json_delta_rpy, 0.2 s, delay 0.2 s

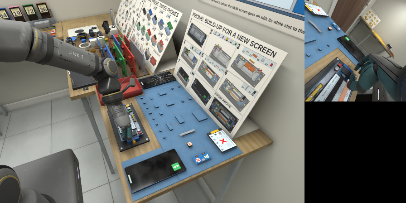R 350 159 37, 1 0 -100, -3 -100 0, 9, tips 15 24 90, 14 55 92, 6 36 62. Base. Camera 302 -228 508, 26 70 -66, 92 -38 -5

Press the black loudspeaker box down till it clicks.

{"arm": {"position": {"x": -0.8, "y": -0.4, "z": 0.2}}}
